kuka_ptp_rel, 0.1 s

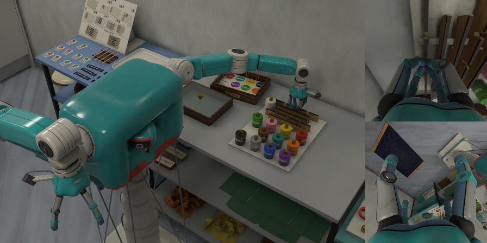R joints 9 147 3 85 -33 103 92, 309 -459 1306, 0 0 -100, 0 100 0, 126, tips 0 -73 123, 72 0 123, 0 72 123, -72 0 123. L joints 20 74 -14 51 -104 84 -72, 359 731 847, 0 0 -100, 71 -70 0, 3, tips 0 8 122, 9 0 122, 0 -9 123, -8 0 123. Torso joints 452. Base. Camera 916 -810 2109, -48 59 -65, 80 60 -3

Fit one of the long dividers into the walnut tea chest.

L: PTP_REL {A1 -0.05, A2 0.65, A3 0.20, A4 0.56, A5 0.37, A6 0.58, A7 0.25}
L: GRIP(0.0)
